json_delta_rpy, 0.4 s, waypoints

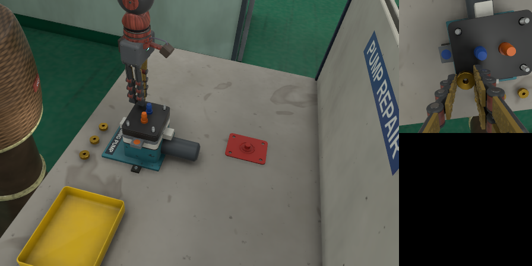R 511 -129 156, 0 0 -100, -46 -89 -1, 25. Camera 525 -852 737, 16 69 -71, 99 -13 10

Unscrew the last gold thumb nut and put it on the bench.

{"arm": {"position": {"x": -10.7, "y": 6.2, "z": 34.2}, "rotation": {"roll": -0.1, "pitch": 0.3, "yaw": -4.8}, "grip": 0.11}}
